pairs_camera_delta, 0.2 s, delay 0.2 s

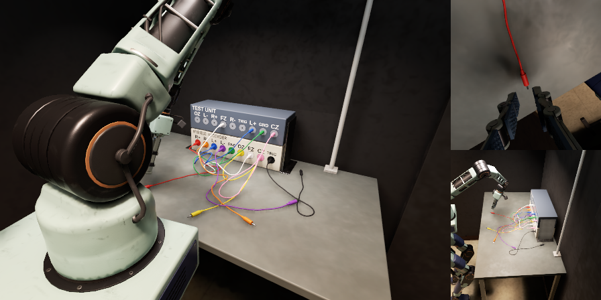R -266 54 778, -29 95 16, 62 31 -72, 26. Base. Camera 444, 3 -92 -39

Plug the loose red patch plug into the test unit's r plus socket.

position x=-2 y=+18 z=+5
